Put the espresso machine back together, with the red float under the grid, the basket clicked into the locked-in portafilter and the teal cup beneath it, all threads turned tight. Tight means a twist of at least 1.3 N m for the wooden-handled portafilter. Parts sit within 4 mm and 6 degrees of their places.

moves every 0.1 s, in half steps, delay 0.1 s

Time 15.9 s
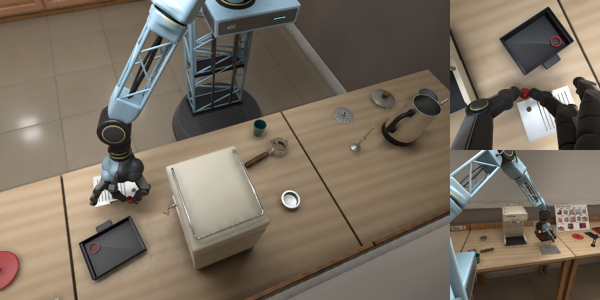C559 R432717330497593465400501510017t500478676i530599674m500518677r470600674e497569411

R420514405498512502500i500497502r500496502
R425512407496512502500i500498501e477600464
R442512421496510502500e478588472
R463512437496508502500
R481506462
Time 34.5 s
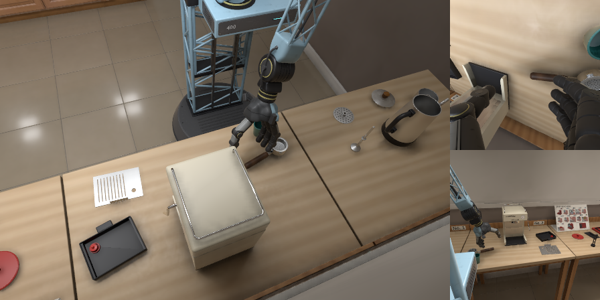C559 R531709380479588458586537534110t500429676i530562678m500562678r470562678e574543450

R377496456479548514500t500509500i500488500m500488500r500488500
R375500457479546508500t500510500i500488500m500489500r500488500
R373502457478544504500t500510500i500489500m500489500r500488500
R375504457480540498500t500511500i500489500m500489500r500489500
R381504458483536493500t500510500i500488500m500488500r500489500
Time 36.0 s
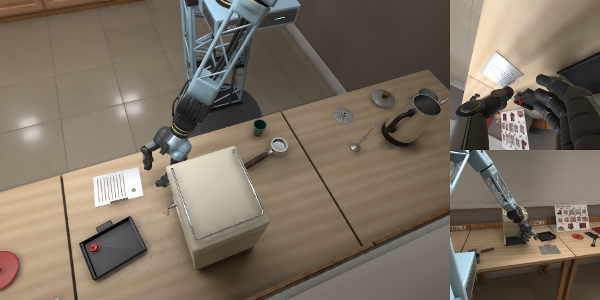C559 R455711352458584466582520447042t500464676i530530678m500530678r470530678e533557418

R448504472498512480500
R448504470498512480500
R449504468500512478500e391506505
R451504466500510478500e403512504
R449506462500512476500e408522500
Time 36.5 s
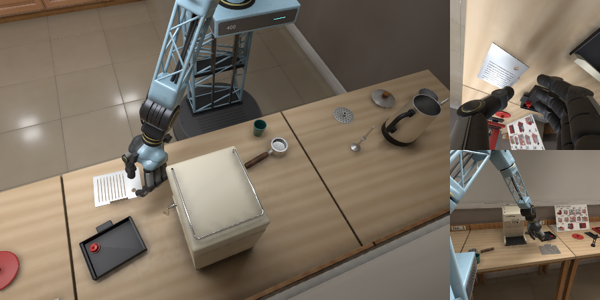C559 R441712345469590469578505437042t500466676i530532678m500532678r470532678e504556419

R438508451503516468500e404540492
R425508434505518462500e397560485
R428510428505518460500e401578480
R437512433505516464500
R449512436505514468500
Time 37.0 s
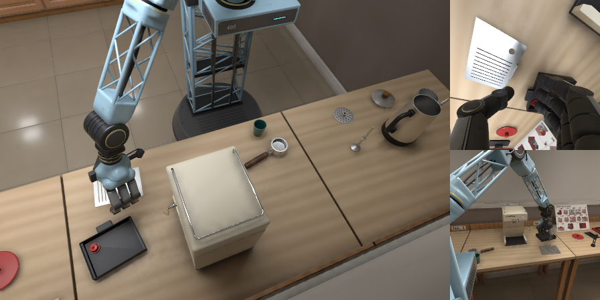C559 R423714329495597476565485425042t500466676i530532678m500532678r470532678e476573415

R459516440506514470500
R468522447506512474500
R483518466503508484500
R495508486500504494500
hold
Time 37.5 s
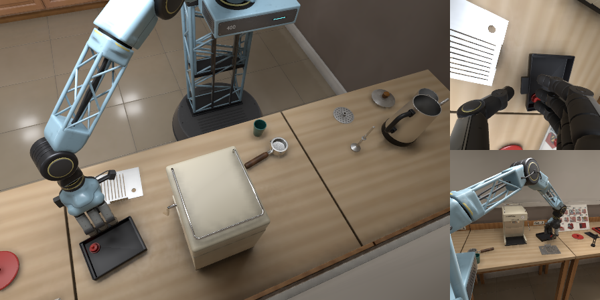C559 R415718317512597480553477419042t500466676i530532678m500532678r470532678e465592411

hold
R502516496
R503532492498500500500t500501500i500499500m500499500r500499500
R505542490t500506498i500497499m500497499r500497499
R505538492t500501500i500499500m500499500r500499500
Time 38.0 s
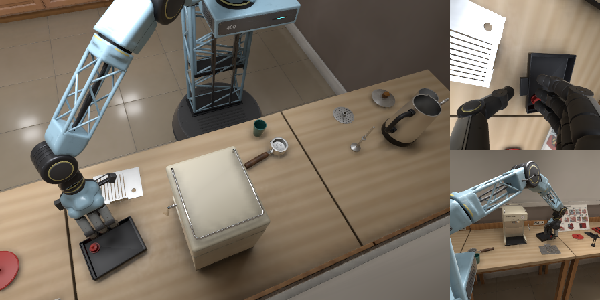C559 R415722315513597479552476418042t500467675i530531678m500531678r470531678e464597410

R505532492t500506499i500497500m500497500r500497500
R505528492t500499501i500500501m500500501r500500501
R502524496t500502501i500497500m500497500r500497500
R502514498t500503501i500496500m500495500r500495500
Ri500495500
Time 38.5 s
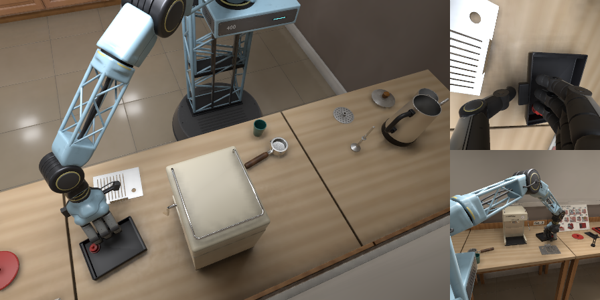C559 R416730314513597479553476418036t500470675i530529678m500529678r470529678e464602408

Rt500504500i500495500m500495500r500495500
Rt500505500i500496500m500495500r500495500
Rt500505500i500495500m500495500r500495500
Rt500505500i500495500m500495500r500495500
Rt500499500i500495500m500501500r500501500
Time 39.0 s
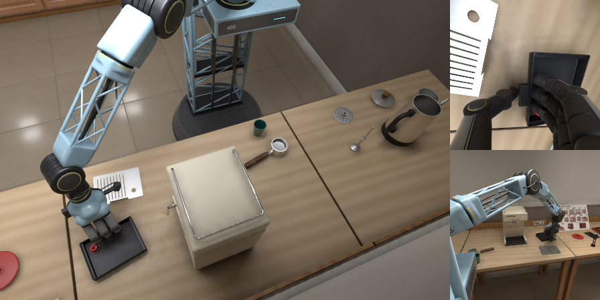C559 R416730314513597479553476418023t500475676i530522678m500522678r470522678e464602408

Rt500507498i500497499m500497499r500497499
Rt500519493i500492497m500491497r500491497
Rt500530486i500487494m500485494r500485494
Rt500530485i500485494m500484494r500484494
Rt500530486i500484494m500483494r500483494
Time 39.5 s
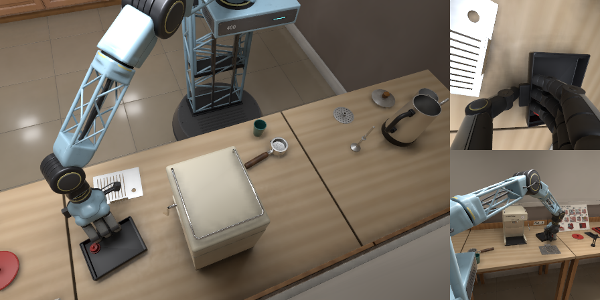C559 R416731314513597479552476418019t500478675i530520678m500520678r470520678e464602408

Rt500529486
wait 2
R500480522500502500500
R500462548500504500500
R503450581498504500500
R509454605500504500500e502388546
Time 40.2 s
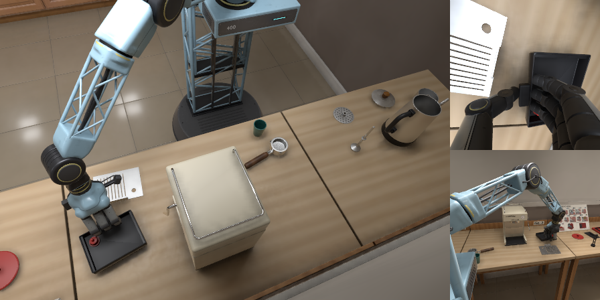C559 R416726320512597479551476417019t500478675i530520678m500520678r470520678e464595410

R520460618500506498500e508388551
R532466623500506498500
R546476622502506498500
R559484615502506498500
R573490606502508500500
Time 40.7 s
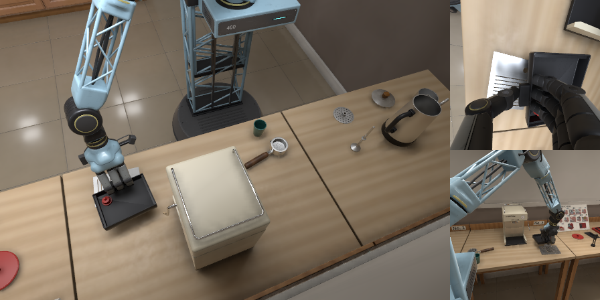C559 R426717354511597477546475415019t500478675i530520678m500520678r470520678e466562427

R588496600502508500500
R599502589502506498500
R606506577502506498500
R613510566502506498500e529466518
R618512556502508498500
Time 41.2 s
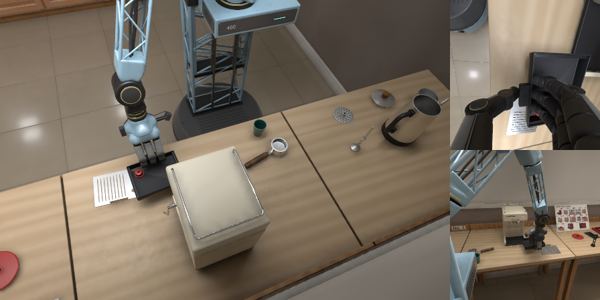C559 R449718374509597477540475412019t500478675i530520678m500520678r470520678e470550436

R617514546502506498500
R607516537502506498500
R584518523
R559518509500502498500
R530512502
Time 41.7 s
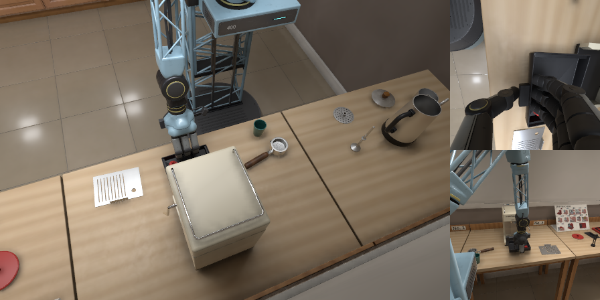C559 R476722383509597478536476410019t500478675i530520678m500520678r470520678e475546437

hold
hold
hold
hold
hold
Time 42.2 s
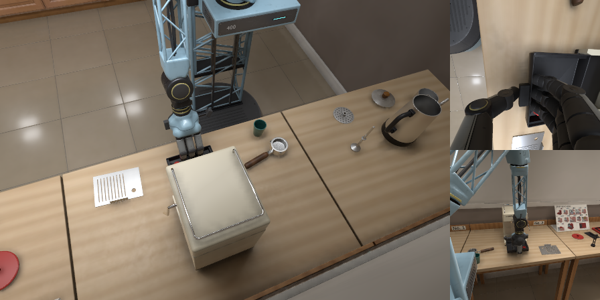C559 R479723383509597478535476410019t500478675i530520678m500520678r470520678e474547436

R505504484500502502500
R509508467500502504500
R516508455
R518504453
R518500449
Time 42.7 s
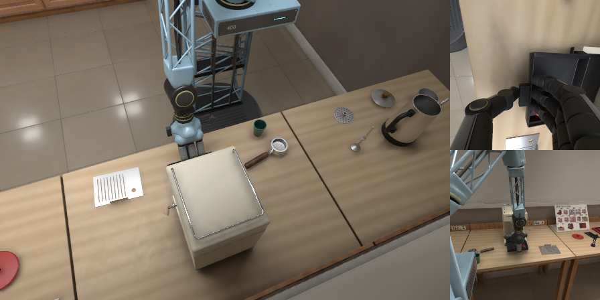C559 R481725375508597478535477409019t500478675i530520678m500520678r470520678e483549430

R523500444
R525500440e567514467
R523500438e569516468
R525498436e561518471
R523498440e550520474
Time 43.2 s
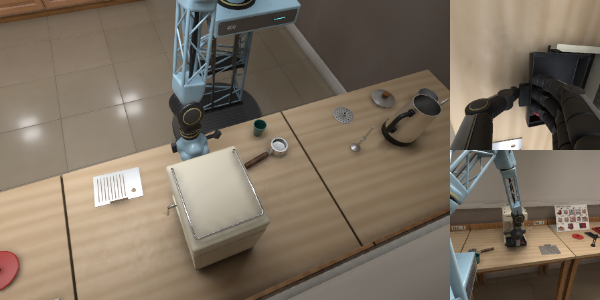C559 R487725361508597478535477409019t500478675i530520678m500520678r470520678e496553423

R518500449498502502500e540518479
R513502461e525516484
R508508475e511514489
R503512486500500500500t500522491i500488496m500487496r500487496e499514490
R500510494t500508498i500496499m500496499r500495499e495508494
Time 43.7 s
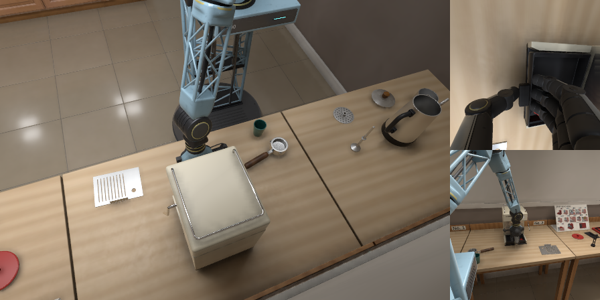C559 R491726350507597478535477409019t500478675i530520677m500520678r470521678e506557418

Rt500499500i500501500m500501500r500501500e494502500
hold
Rt500500499i500501500m500501500r500501500
Rt500500499i500501500m500501500r500501500
Rt500498500i500503500m500503500r500503500
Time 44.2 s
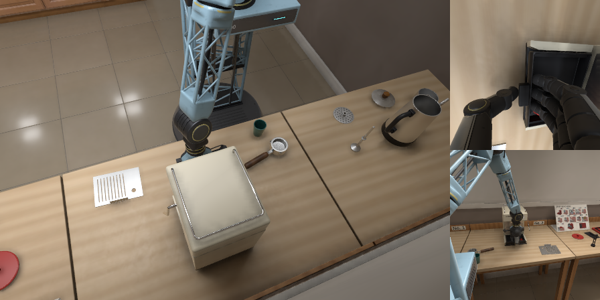C559 R491727350507597478535477409023t500475676i530521678m500522678r470522678e506558417

Rt500498500
Rt500498500
Rt500499500
Rt500498500i500502500m500502500r500502500
R500496500t500496500i500504500m500504500r500504500
R500494500
hold
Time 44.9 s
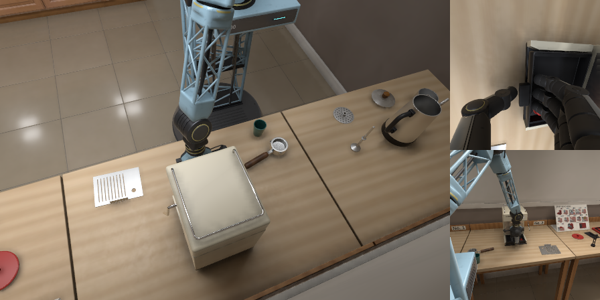C559 R491727350507597478535477409031t500472675i530526678m500526678r470526678e506558417

hold
Ri500501500
hold
R500496502t500499500i500501500m500501500r500501500
R498476504i500501500
R493456507500504500500t500501500i500498500m500498500r500498500
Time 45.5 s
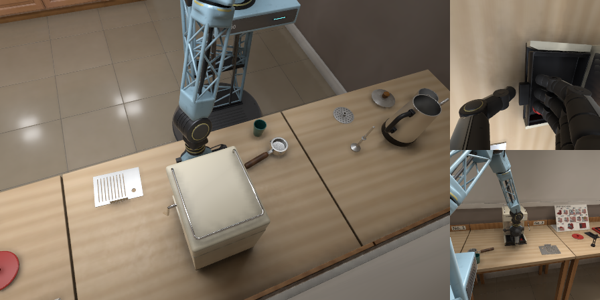C559 R491726350507597478535477409036t500469675i530529678m500529678r470529678e506558417

R480454520502520496500t500504500i500495500m500495500r500494500
R461466531505538492500
R445484536507554491500t500504500e507488509
R435496531507562491500t500506499i500497499m500496499r500496499e512502497
R436506527509564491500t500500501i500499500m500499500r500499500e517514485
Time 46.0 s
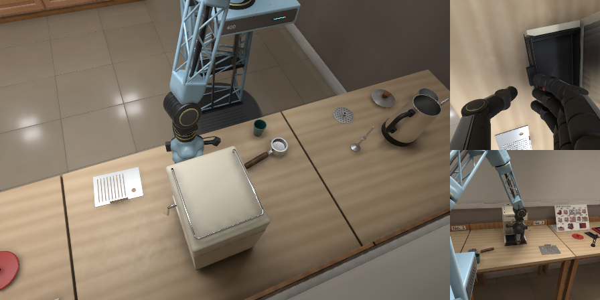C559 R480717357506598479498479402027t500474675i530524678m500524678r470523678e509551422

R432510518511564491500t500502500i500498500m500498500r500498500e522524480
R435510513513566493500t500499500i500500501m500501500r500501500e528532474
R437512509514566495500
R440510503514564497500i500501500m500501500
R440512499514564497500
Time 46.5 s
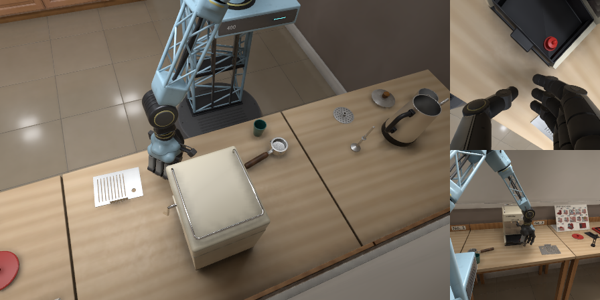C559 R464720361503599487447491416026t500474675i530523678m500523678r470523678e513557417

R442510493512566499500
R445508489512566503500
R449508486514566503500
R449508482514566503500e531574460
R450506478512566505500e527576462
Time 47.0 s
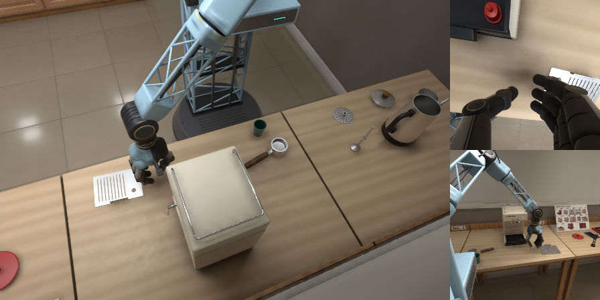C559 R450722359499600499408499461026t500474675i530524678m500523678r470523678e521572407

R452504476511564507500
R456500472511564509500
R456500470509566511500
R459498466507566511500
R459496464505566510500
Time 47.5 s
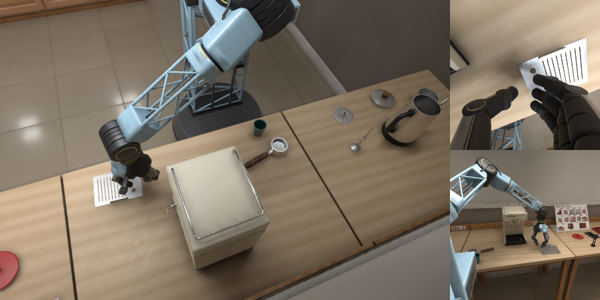C559 R437723353496599511402494519026t500474675i530524678m500523678r470523678e524592399

R461492463505566512500e488568481
R465490459503566512500
R469488457503564514500
R467486457501564514500
R471488457499564514500
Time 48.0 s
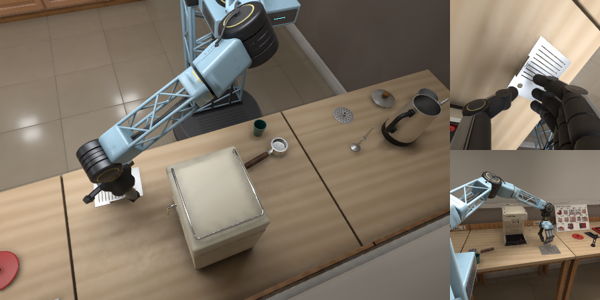C559 R427719341494598520436481574026t500474675i530524678m500523678r470523678e518611394

R477490458497562512500
R483498468495552510500e476534496
R488506481495538508500
R493506491498522504500
hold
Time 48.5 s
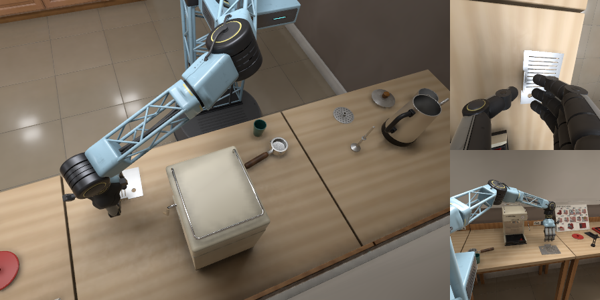C559 R423719334494598520471479593026t500474675i530524678m500523678r470523678e512618393

hold
R502500500
hold
hold
R500518504t500502500i500498500m500498500r500498500
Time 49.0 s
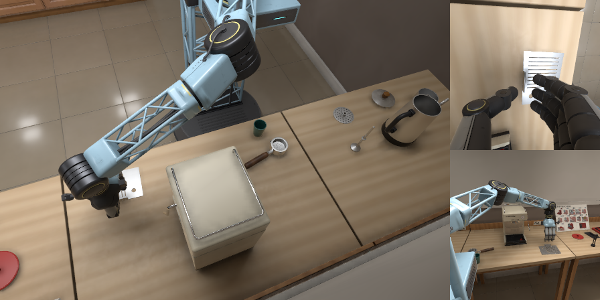C559 R422719334494598520473479594026t500474675i530524678m500523678r470523678e511619393

R499534508m500499500
R499542508500498500500t500500501i500499500r500499500
R500538506t500501500i500499500r500499500
R500534506t500507498i500496499m500496499r500496499
R500530506t500501500i500499500m500499500r500499500
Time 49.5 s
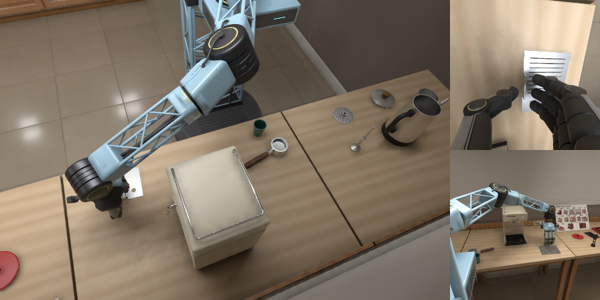C559 R422728336494598520472479594024t500475676i530522678m500522678r470521678e511622392

R500522504t500503500i500496500m500496500r500496500
R500514504t500502501i500496501m500497501r500496501
Rm500496500
Rt500503501i500495500m500495500r500495500
Rt500504501i500494500m500495500r500494500
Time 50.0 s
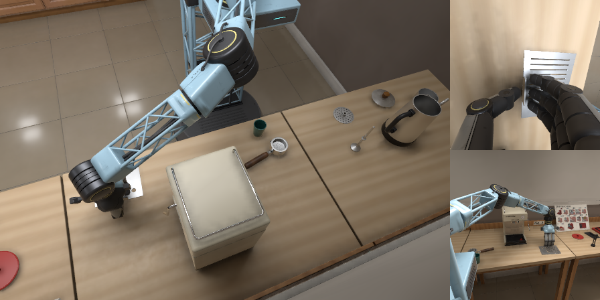C559 R422732336494598520472480594013t500480675i530516678m500517678r470516678e510624392

Rt500504500i500494499m500495500r500494499
Rt500505500i500494500m500495500r500494500
Rt500505500i500495500m500495500r500495500
Rt500504500i500496500m500495500r500496500
Rt500502499i500498499m500499499r500498499
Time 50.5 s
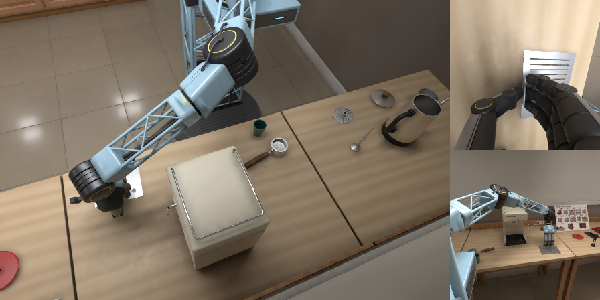C559 R422732336494598520472479594002t500485676i530510679m500510678r470509679e510624392

Rt500508496i500495497m500497498r500495497
Rt500514493i500492496m500494497r500492496
R500498500t500515493i500492496m500493497r500491496
R500480500506500502500
R502460500510498505500i500492497e510502499
R503452506510482505500
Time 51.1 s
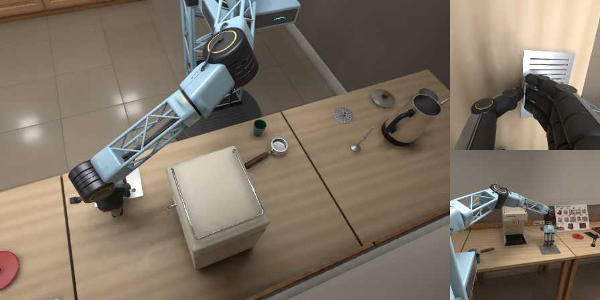C559 R422731337494598521472478593000t500487675i530509678m500509677r470509678e510624392

R506456519508466503500
R509466531504450502500
R517478542504438502500
R522484546504434504500
R526486548504432504500e581442517
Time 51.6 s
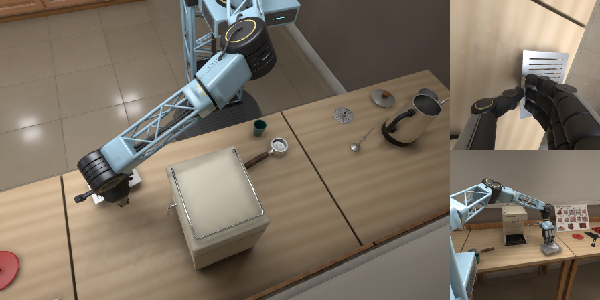C559 R424721342483596522443473577000t500487675i530509678m500509678r470509678e523615393

R528488547504432504500e572436522
R532490545504434504500e562432525
R537490543502434504500e550422530
R539488543502434504500
R541488542502434504500
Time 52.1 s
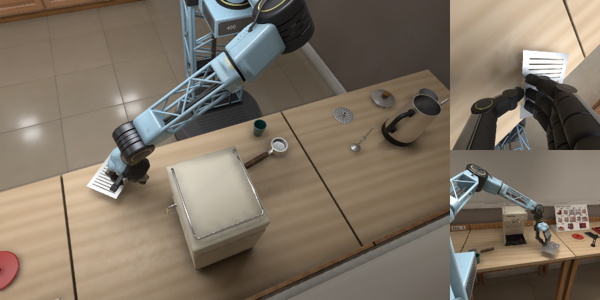C559 R431719354471595508410469530000t500487675i530509678m500509678r470509678e540597399

R541490540502434504500
R541492536502436502500
R542492532502438502500
R542494528500442502500
R540494523500448502500
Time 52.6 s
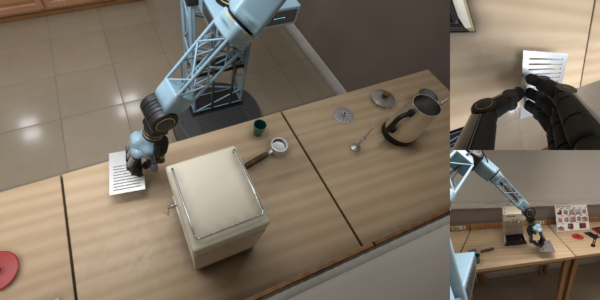C559 R443717363468594488411466470000t500487675i530509678m500510678r470509678e531564413

R539494519500452500500i500490496e414428545
R535496515500456500500
R531496513500462500500
R527496510500464500500
R531496509500464500500
